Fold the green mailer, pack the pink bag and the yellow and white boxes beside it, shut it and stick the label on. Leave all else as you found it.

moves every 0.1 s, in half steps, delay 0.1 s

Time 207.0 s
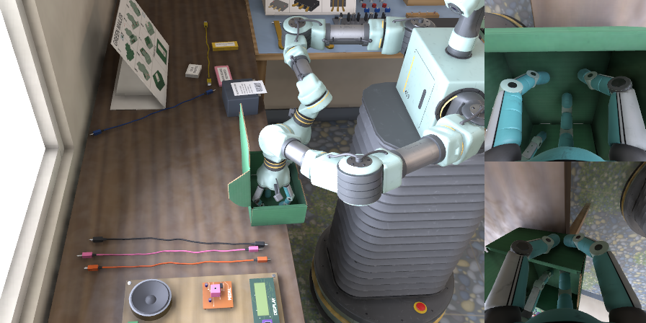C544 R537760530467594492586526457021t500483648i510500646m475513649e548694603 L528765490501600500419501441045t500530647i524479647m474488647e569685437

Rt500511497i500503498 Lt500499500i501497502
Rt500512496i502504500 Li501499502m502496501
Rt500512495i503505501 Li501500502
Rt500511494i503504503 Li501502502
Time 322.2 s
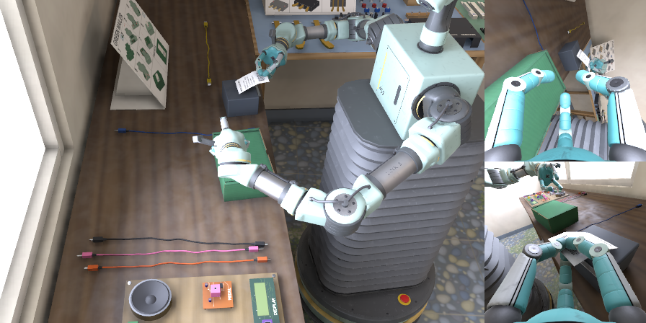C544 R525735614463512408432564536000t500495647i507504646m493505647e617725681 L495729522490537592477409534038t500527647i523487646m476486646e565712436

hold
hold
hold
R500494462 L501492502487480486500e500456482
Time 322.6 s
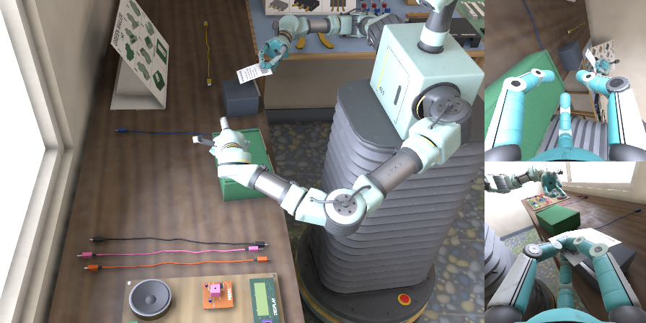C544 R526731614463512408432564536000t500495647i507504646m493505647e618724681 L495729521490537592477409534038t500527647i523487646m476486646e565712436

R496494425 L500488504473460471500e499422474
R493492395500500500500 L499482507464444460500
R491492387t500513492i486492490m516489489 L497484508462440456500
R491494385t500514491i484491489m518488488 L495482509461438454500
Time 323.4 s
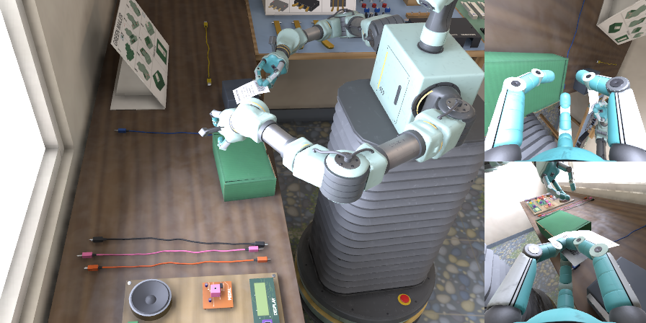C544 R522731582463513408433565536000t500495646i506504646m494505647e598726678 L492727524471578555421448532038t500527647i523487646m476486646e557674443

R490490366e395542441 L489482510451426448500
R491490372502500499500e403554428 L489486510455430450500
R491490376e414572410 L490486511457434451500
R492490378501502497500e423588392 L490486511459438455500
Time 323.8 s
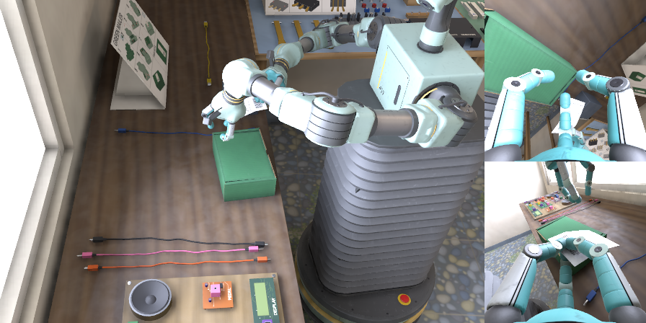C544 R520730559463513408433565536000t500495646i506504646m494505647e582735667 L490726524482597519402481503038t500527647i523487646m476486646e550660467

R489492368 L496488511471454465500
R487492358 L501490506483474482500
R491490385t500514491i483490488m518488487
R496492431t500516491i481489487m520487486
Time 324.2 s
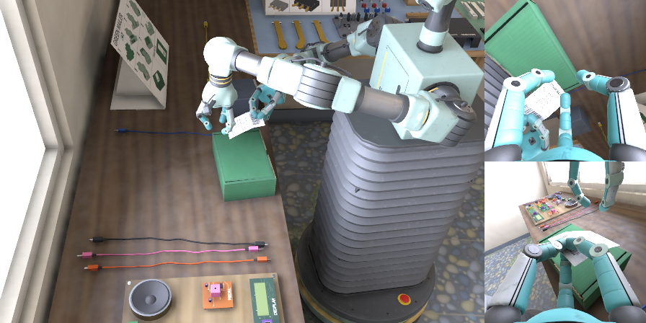C544 R518729537463513408434566537000t500495646i506504646m494505647e570750645 L489724526498600500402498480038t500527647i523487646m476486646e548658484

hold
Rt500512493i486492490m515489490
Rt500511494i487492492m514490491
hold
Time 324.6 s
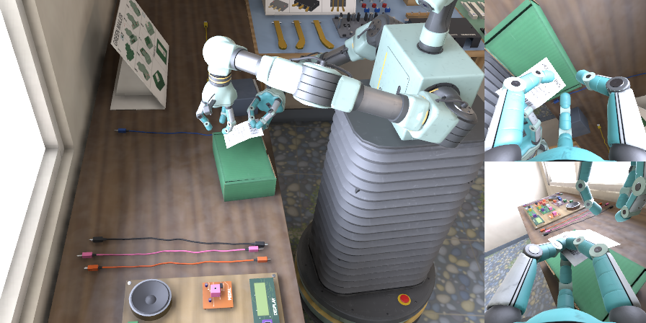C544 R517729532462514408434566537000t500495646i506504646m493505647e569751642 L489724525498600499402498480038t500527647i523487646m476486646e548658484

R501498497i487492491
hold
R502498495
L503500496
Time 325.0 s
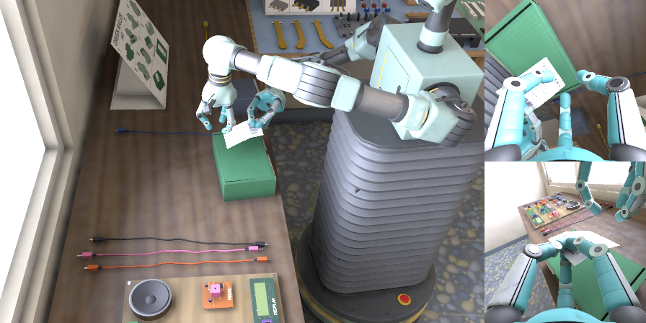C544 R517729532462514408434566537000t500495647i506504646m493505647e569751641 L489724525498600499402498480038t500527647i523487646m476486646e548658484

hold
R502498499
hold
hold
hold
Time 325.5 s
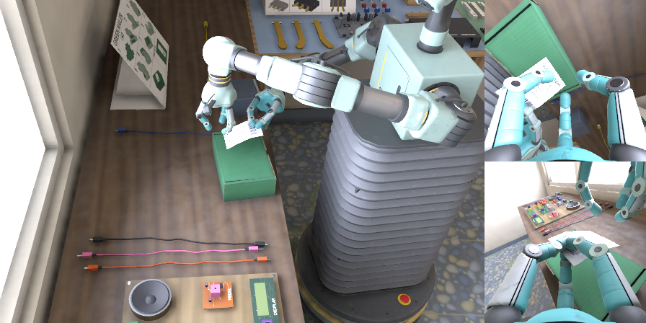C544 R517729532462514408434566537000t500495647i506504646m493505647e569751641 L489725525498600499402498480038t500527647i523487646m476486646e548659484

R504522498501502493500 L513522500
R504544498503502488500 L521548503
R504558498505502482500 L529572504
R501554497504502480500 L529576504500502500500
R501546497504500480500 L529578504
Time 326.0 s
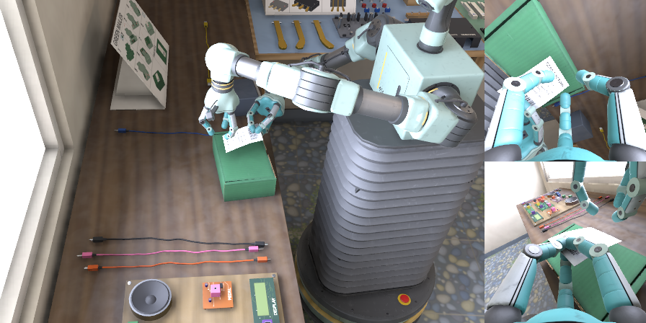C544 R517736532462518409439569539000t500495647i506504646m493505647e571753641 L492733526498600499402498480038t500527647i523487646m476486646e546663481

R502538499504500480500 L527574505
R502524499 L521562503
L514544502
L506532499
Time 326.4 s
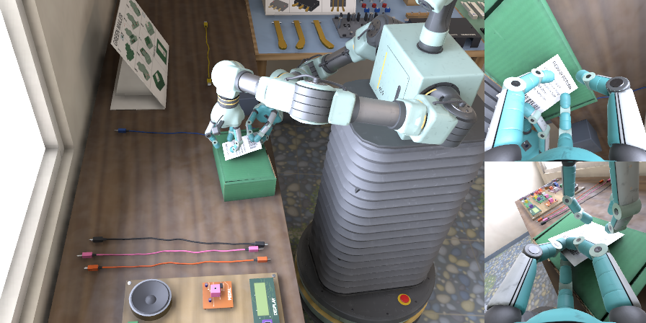C544 R517742532464523410447574540000t500495647i506504646m493505647e572754641 L496745527499600499402498481038t500527647i523487646m476486646e545669479

Rt500512493i486492491m515490490 L504526498
Rt500514492i484491489m517489488 L504518498
Rt500512493i486492491m515489490 L504516498m500500501
Rt500514492i484491489m517488488 Li501500501
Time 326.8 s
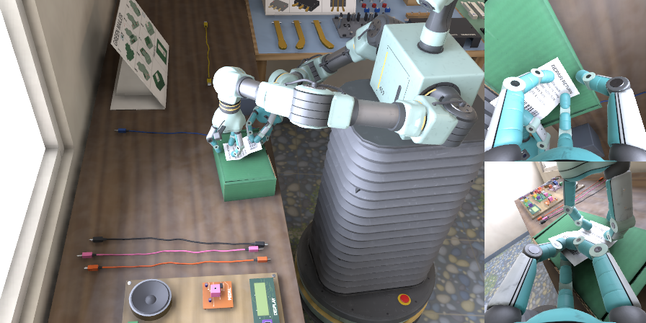C544 R517743532464524410447574541000t500495647i506504646m494505647e572753641 L496748527498600499402498481038t500527647i523487646m477486646e545670479

Rt500515491i482490487m519487486
Rt500516490i481489486m520486485
Lm500500502
Rt500508496i490494494m510493494 Li501500502
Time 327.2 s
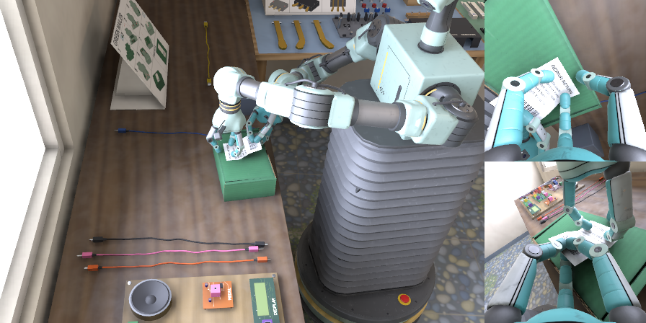C544 R517743532464524410447574541000t500495646i506504646m494505647e571753641 L496748527498600499402498480038t500527646i523487646m477486646e545670479

Rt500499500i500499500m500500501
Rt500498500i501501500m499501500
Rt500497500i502501500m498501500
Rt500497499i503502499m497502499
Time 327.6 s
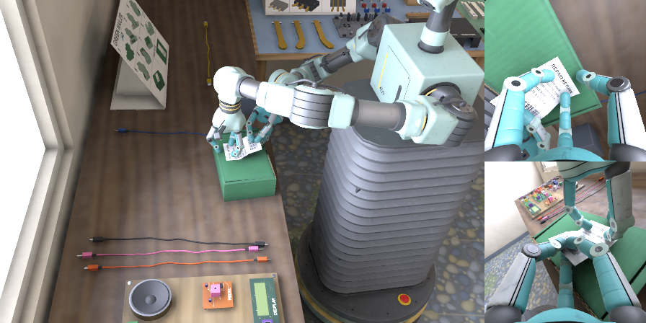C544 R517743532464524410447574540002t500492647i508505647m492506648e572754641 L496748527498600499402498480037t500527647i523487646m477487646e545670479

Rt500492500i506504500m493503499 Lm499500502
Rt500487499i508505500m489505498
Rt500490500m488505498 Li501499502m498500502
Rt500496500i503502500m489504498 Li501498501m498499501
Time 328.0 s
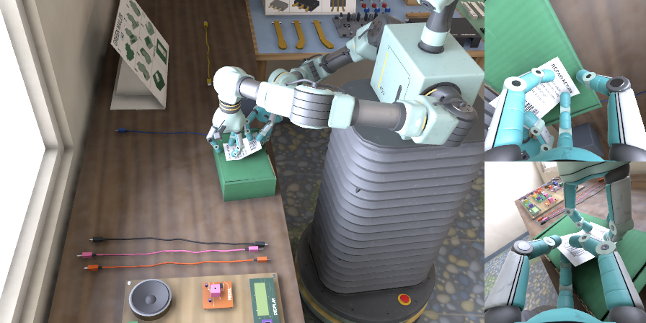C544 R517741532464524410446574541018t500481646i515509646m488508646e571753641 L496748527498600500402498481037t500527647i523487647m477487647e545670479

Rm489504499
R510510502m489504500 Lm498499501
R519512502
R527510505m489505501
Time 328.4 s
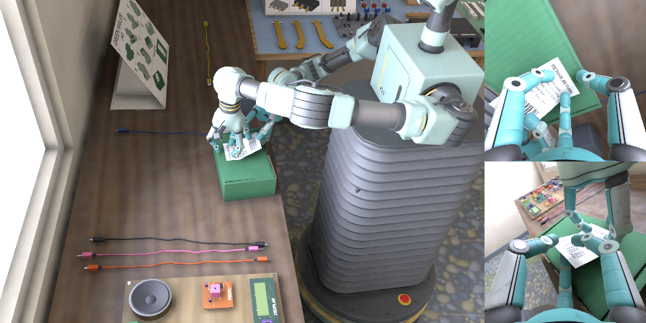C544 R517741532464524410447574541020t500481646i516510646m486509644e570753641 L496748527498600500402498481037t500527647i523487646m477487647e545670479

R534510506m488504502
R540508510m487503502
R547506511
R552500513m487502503 Lm497499502
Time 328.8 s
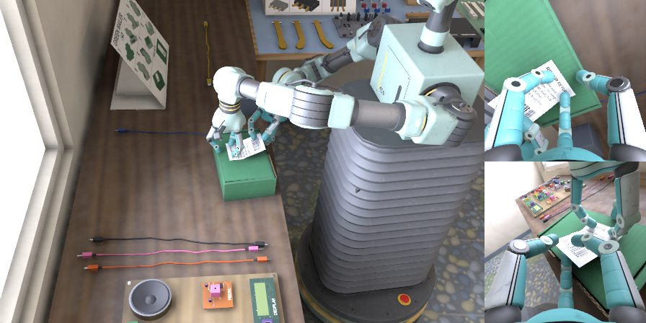C544 R522742533464524410447574541024t500481646i516510646m482513646e574754643 L496748527498600499402498481037t500527647i522486646m478487646e545670479

R554496512m490499502 Li503500502m496499502
R549492510m497494500
Rm506496499 Li504499502
Rm509497499 Li505498502m495498502
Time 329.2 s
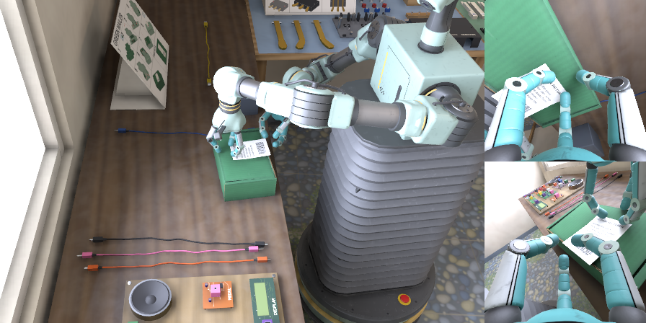C544 R530741535464523410447574540027t500481646i516510646m475511647e580756646 L496748527498600499402498481036t500527647i522487646m478488646e545670479

Rm508498499
Lm494497502
Li506498502
hold
Lm493497503
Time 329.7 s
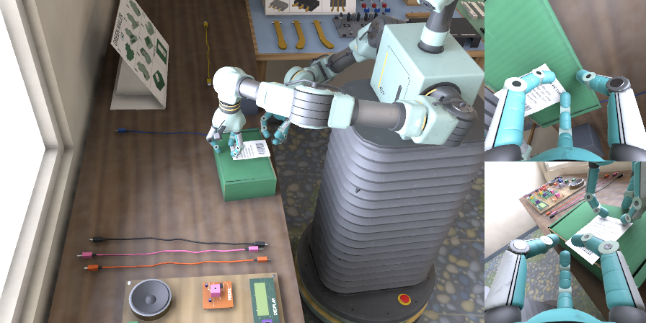C544 R530741535464523410447574540022t500481646i516510646m483509646e580756646 L496748527498600499402498480036t500527647i522487646m478487646e545670479

R502498499 Li507498503
hold
Li508497503m492496503
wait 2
L498514496i509497503m491496503
L493514494499500503500
L489514494i510497503
R500498500 L486514493500500504500
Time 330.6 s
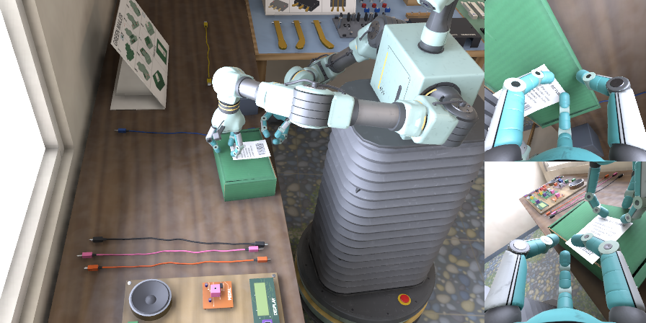C544 R530741535464523410447574540022t500481646i516510646m483509646e580756646 L495748527498600499402498480038t500527647i522484646m478485646e545670479

L486514493m490498504
L485516492498502505500i510502503m490500503
L483516492i509503503
L483516492498500505500i508504503
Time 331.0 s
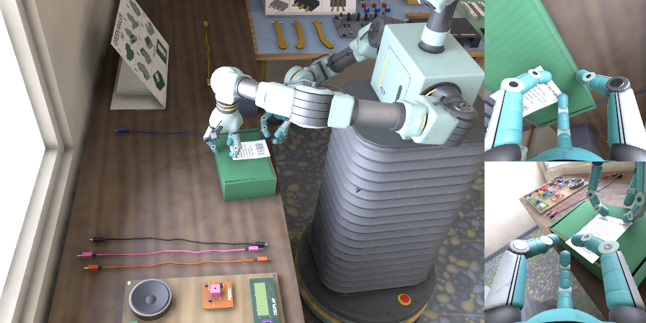C544 R530741536464523410447574540022t500481646i516510646m483509646e580755646 L493747527497600500402497481043t500527647i525482647m476481647e545671480

L485518492i507505502m493504502
Li506507502m494506502
Li505508502
Li504509501m496507501
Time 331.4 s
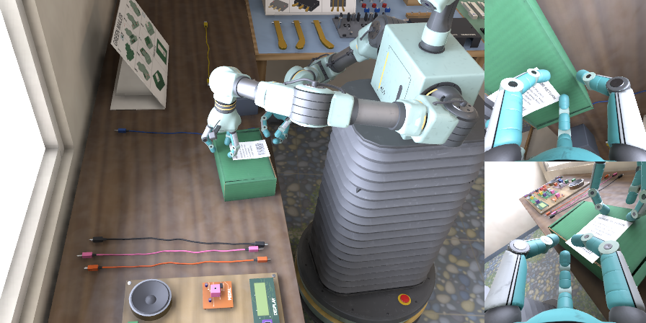C544 R530741536464523410447574540022t500481646i516510646m483509646e580755646 L492747527496600499402496480045t500527647i527482648m473483648e545671481

Li503509501m497507501
Li502508500m499507500
R500512496498500505500 Li501507500m500506500
R498536492497500517500 Li500506500m501505500
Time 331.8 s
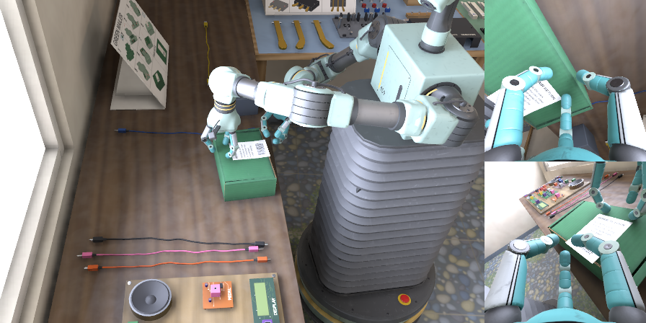C544 R530742535464523410446574540022t500481646i516510646m483509646e580756646 L492747526496600500402496480044t500527647i528487648m472486648e545671481

R490548489495500522500 Li499505500m502505500
R478540490497500521500 Li498505500m503505499
R474520492498500514500 Li497505500m504505499
R482502495 Li496504500m505505499
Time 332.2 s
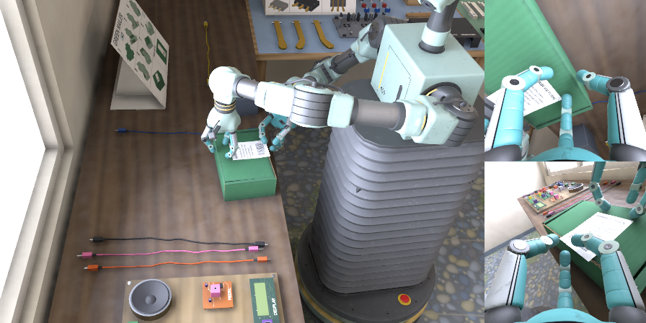C544 R527748534462517409438568538022t500481646i516510646m483509646e583757646 L492747526496600500402496480043t500527647i527487647m472488647e545671481

R494490496 Lm505503499
R498484496 Li496505500m505502499
R499482498 Li496504500
R496482497501500497500 Li496504500m504500500
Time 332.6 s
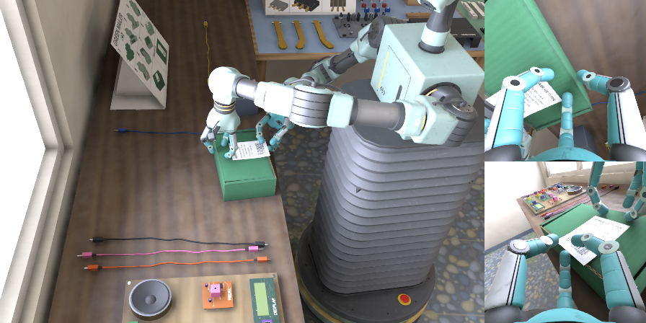C544 R526746534462516409437568538022t500481646i516510646m483509646e582757645 L492748526496600499402496480038t500527647i525488646m476490646e545671481

R495482498500500496500 L499516498m503499500
R492482497500500496500 Li496503500m503498500
R489484496502500495500 Lm503497500
R485486496502500495500 Li496503500m502497500
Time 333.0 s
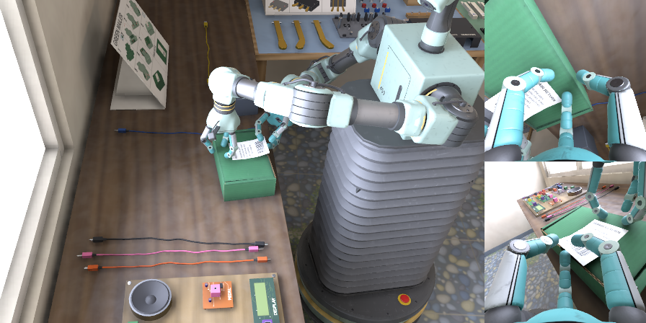C544 R525744533462517409439569539022t500481646i516510646m483509646e580756645 L491748526496600499402496480037t500527647i524487646m478489646e545671481

R482488495501500493500 Li496503500m501497500
R480490494501500493500 Lm501497501
R482490495 Li496503501m500497501
Lm499496501
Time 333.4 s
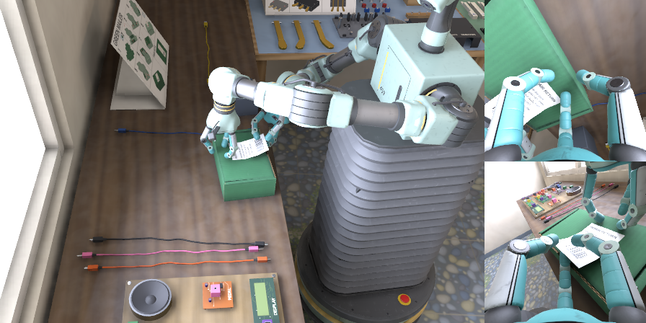C544 R522742533463520409441571539022t500481646i516510646m483509646e576755643 L491748526496600498402495480035t500527647i523488646m479488646e545671481

R495496498 Li497502501
Li499500502m497497502
Li501498502m496497502
Rm501502500 Li503497502
R499498498499500498500t500504500i497498500m504500500 Li505496503m495497503
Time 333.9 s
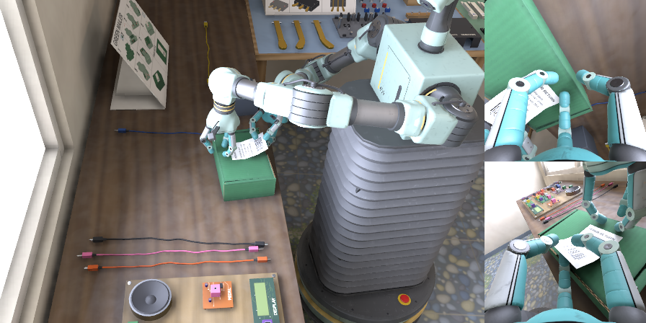C544 R521742533463520409442571539022t500481646i516510646m483508646e576755643 L491748526495600499402495480032t500527647i518490645m480487645e545671481

R497494499501500493500m504499500 Li506496503m494497503
R497490499504500485500t500505500i497498500m504499500 Li507495503m493497503
R496490497505500482500t500505500i496498500m504498500 Li508494503
R496492497505500482500t500505500i497498500m504498500 Li509494503m492497503
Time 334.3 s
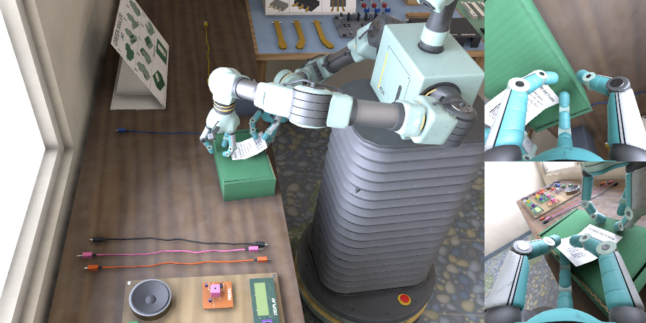C544 R521741533464523409446574540014t500485646i513508646m487508646e573754643 L491748526495600499402495480032t500527647i519490645m480486645e545671481

R496498497502500486500t500505500i496498500m504498500 Li510493503m491497503
R496500497502500490500t500505500i496497500m504498500 Lm490497504
Rt500505500m504498500 Li511492504m489497504
Rt500505500i496497500m504498500 Li511492504m488497504
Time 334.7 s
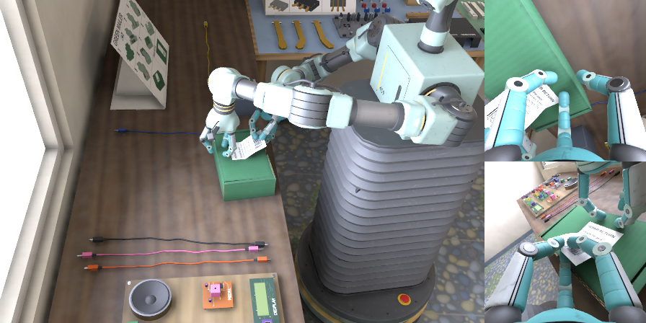C544 R520741533466527410452577541004t500492647i509505647m491505647e571753642 L491748526495600499402495480033t500527647i520489645m481486645e545671480

Rt500499500i495498500m505497500 Li512492504m487498504
Rt500501499i498499499m502498499 Li512492504m486498504
R501498497t500510495i488494493m511493493 Li512492504
R500496496501500497500t500518490i480490485m520488485 Li512492504m486498504
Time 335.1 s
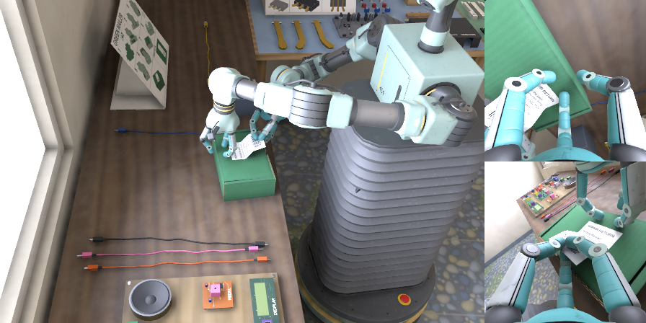C544 R520741533466527410452577541002t500492647i508503647m492505648e571753642 L491748526495600499402495481036t500527647i522487646m479486646e545671480

R496490497501500493500i480490485m520488485 Lm486497504
R492482497502500486500i481490487m519488486
R490476498503500483500
R490472498504500485500
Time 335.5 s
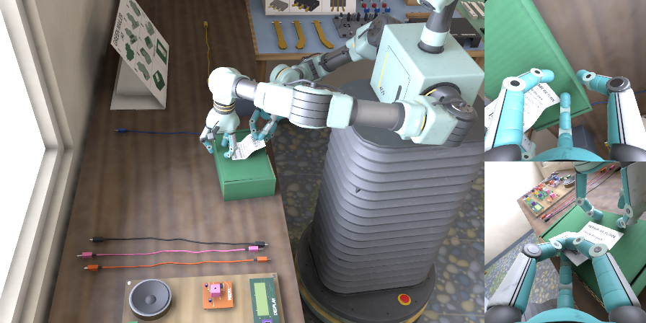C544 R519740532468529410456579542000t500495646i506503646m493505647e568751641 L491747526495600499402495480039t500527647i524486646m476486647e545671480

R493472499502500490500t500517490i480488485m520486484 Lm489498503
R495468498502500495500t500518488i478487482m523485481
R495466498500500500500t500520487i476485480m525484480
R492470497500500504500t500515491i482489486m519488486 Li508495503
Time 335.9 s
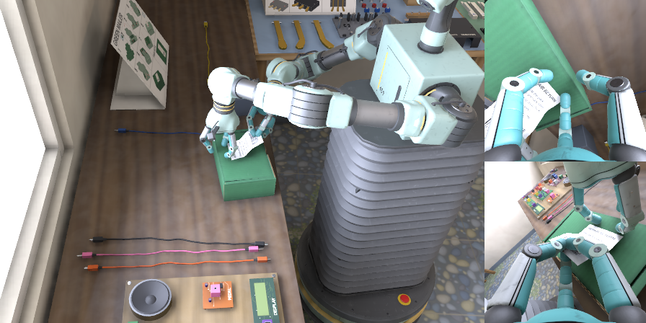C544 R518735532469532410461581543000t500495646i506503646m494505646e563748640 L491747526495600499402495481040t500527647i525485647m475486647e545671480

R494478496t500514492i482490488m518488487 Lm490498503
hold
hold
Ri482490487 Li507496504
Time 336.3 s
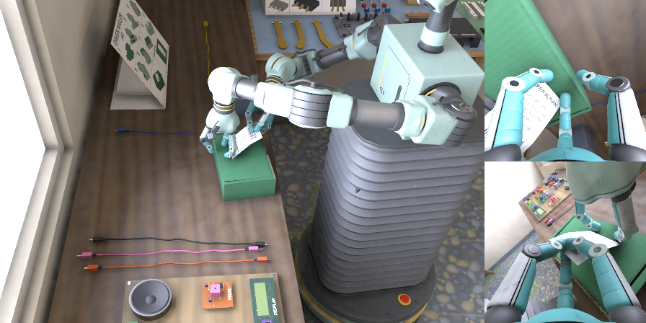C544 R517732532469531410459581543000t500495646i506504646m494505646e562747640 L491747526495600499402495481040t500527647i525485647m475486647e545671480

Lm491498503
hold
L504508498i507496503
R502498499499500503500 L504488498
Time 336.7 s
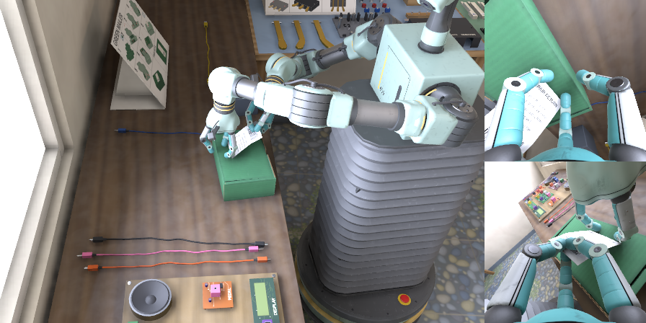C544 R517732532469531410459581543000t500495646i506503646m494505646e562747640 L491747526495600499402495480040t500527647i524486647m475486647e545671481

R497498499499500507500 L504468500m492498502
R494500496498500510500 L506448499i506497502m494498502
R489504494499500512500 L509444500i497502499m504501499
R485510492499500512500 L513458499i494504497m508502498
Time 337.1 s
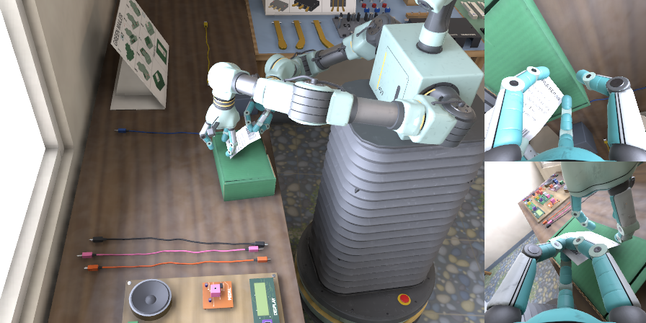C544 R515732532467529410455579542000t500495646i506503646m494505646e563748640 L491741526495600499402495480048t500527647i530483650m468485649e546666480

R488520493498500510500 L513480500i494504497m508502497
R493530494 L512496501
R501534497 L510508502
R508536498 L506518499
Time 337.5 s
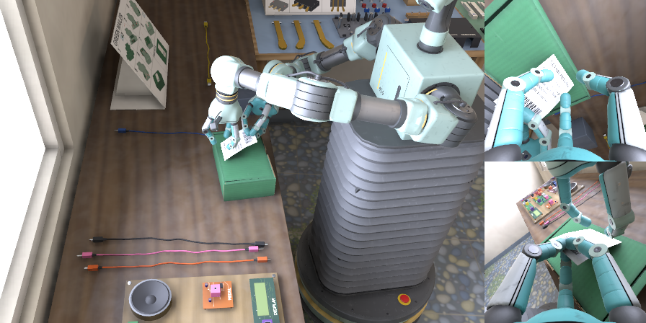C544 R513737531466527410452578541000t500495646i506503646m494505646e565750639 L493740526495600499402495480039t500527647i524486647m476487647e546665479

R511528499 L505526497
R509516500 L504530498
L504532498
L504532498
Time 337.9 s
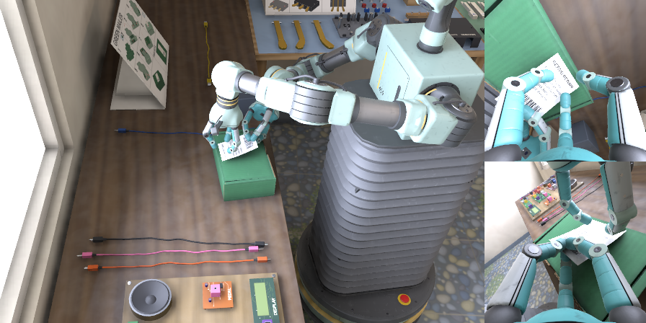C544 R514741531466527410452578541000t500495646i506503646m494505646e568752640 L493745526495600499402495480039t500527647i524486647m476487646e545668479

L504528498
L504524498
L504516498
L504516498
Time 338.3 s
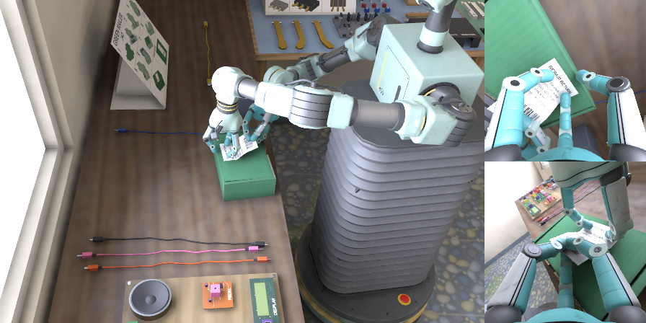C544 R514741531466527410452577541000t500495646i506504646m494506646e568751640 L493748526495600499402495480038t500527647i524487646m476487646e545670479

Rt500516490i480488485m520486484
Rt500518489i478487483m523485482 Li499499501m500499501
Rt500520487i476485480m525483479
hold
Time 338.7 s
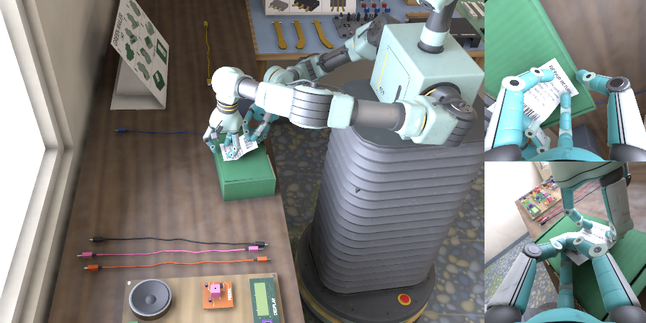C544 R514741531466527410452578541000t500496646i506504646m494506646e568751640 L493748526495600499402495480038t500527647i524487646m476487646e545670479

Li498499502m500498502
hold
Rt500515491i481489486m519487486
Rt500505497i493496496m507495496
Rt500499500i501500500m499500500 Li498498501
Rt500498500i502501500m498501500
Rt500497500i502501500m497501500
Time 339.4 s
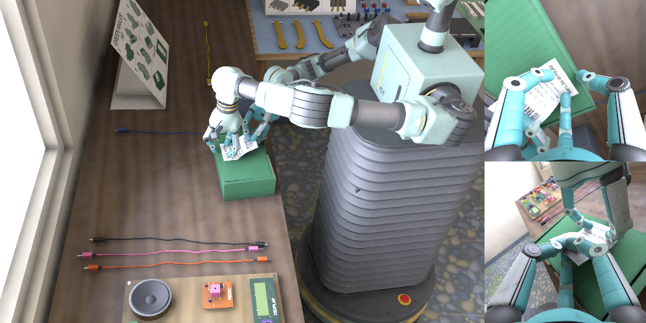C544 R514741531466527410452578541001t500494646i507505647m493507647e568751640 L493747526495600499402495480038t500527647i524487647m477487647e545670479

Rt500496500i503502500m497501500 Lm500498501
Rt500489500i508504500m490504500 Li497498501
Rm489504500 Lm500497501
Rt500493500m489503500
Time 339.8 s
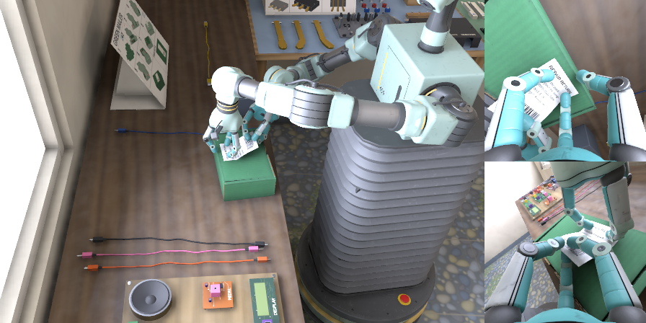C544 R514741531466527410452578541013t500486646i512507646m488510646e568751640 L493747526495600499402495480038t500527647i524487647m476487647e545670479

Rm492501500
R501500497m493500500
hold
hold
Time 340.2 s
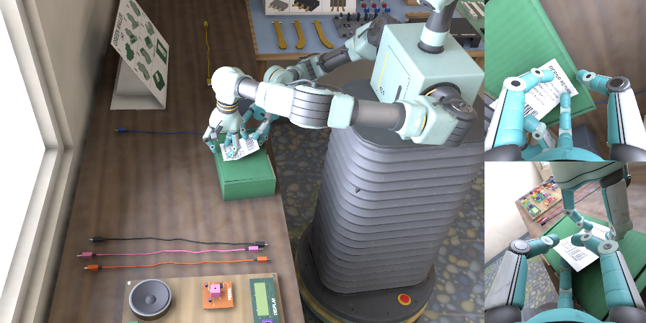C544 R514740531466527410452577541024t500482646i516509647m481512646e567751640 L493747526495600499402495480038t500527647i524486647m476487647e545670479

Rm496499501
Rm497499501
Rm498499501
Lm501497501
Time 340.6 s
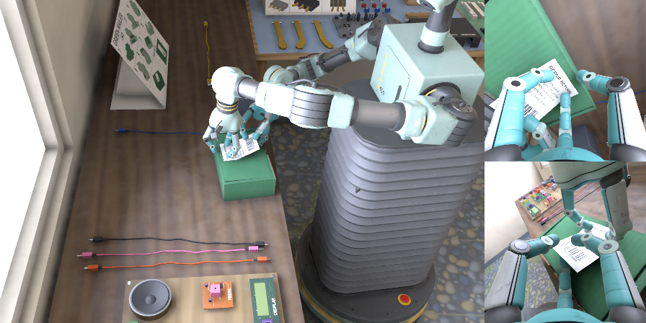C544 R514741531466527410452577541024t500482646i516509647m480511646e567751640 L493747526495600499402495480038t500527647i524487647m476487647e545670479

R505500497m499499501
R509498500m501500500
R513498500
R519496502m503500500
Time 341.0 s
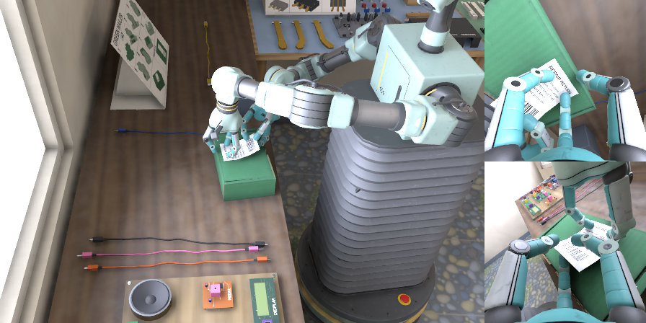C544 R515741531466527410452578541024t500482646i516509647m479510647e568752640 L493747526495600499402495480038t500527647i524486647m476486647e545670479

R521496503m504499500
R524498504
R521500503
R514500502m501500500
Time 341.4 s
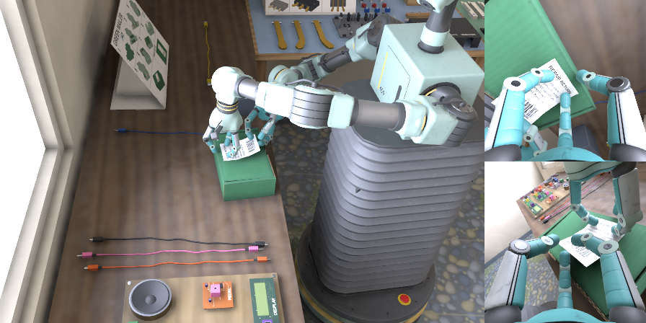C544 R519741532466527410452578541022t500482646i516509647m483509647e570753641 L493747526495600499402495480038t500527647i524486647m476487647e545670479

hold
hold
hold
R510484526 L504500498
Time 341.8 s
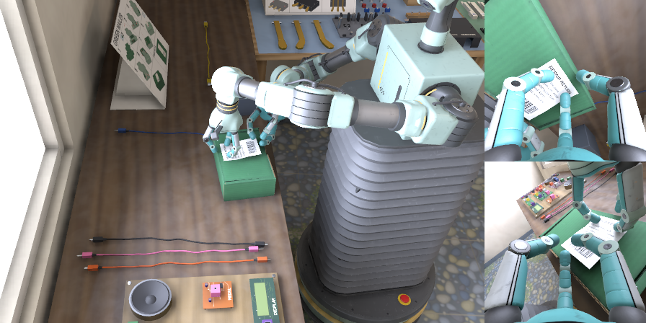C544 R520741532466527410452578541022t500482646i516509647m483509647e571753642 L493747526495600499402495480038t500527647i524486647m476486647e545670479

R515470557 L504486500
R510458583 L513478500500502500500
R496452595 L524476504501500497500m501499500
R473450599 L533486504i501501500m500502500
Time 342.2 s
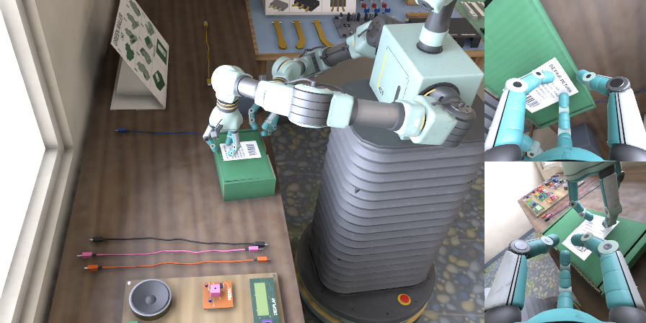C544 R521736544466527410452578541022t500482646i516509647m483509647e574746653 L494745527496600499402496481038t500527647i521485647m477484647e545668479

R453452599 L533504504502500495500i502501499m499503499
R441454600 L522522501i502501499
R441456596 L511534499
R459466568 L504528500
